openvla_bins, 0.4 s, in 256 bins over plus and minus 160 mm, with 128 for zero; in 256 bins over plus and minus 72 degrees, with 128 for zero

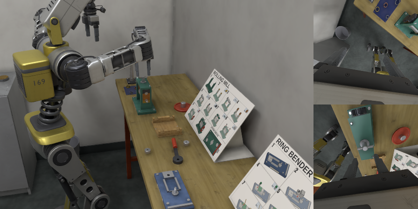R -70 -160 1621, 6 97 25, 96 -12 24, 48. L -356 -376 1730, -1 89 46, 55 39 -74, 110. Base. Camera 815, 1 -89 -46

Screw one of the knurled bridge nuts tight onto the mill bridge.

134 176 72 132 111 125 111 128 128 128 128 128 128 255 128 128 128
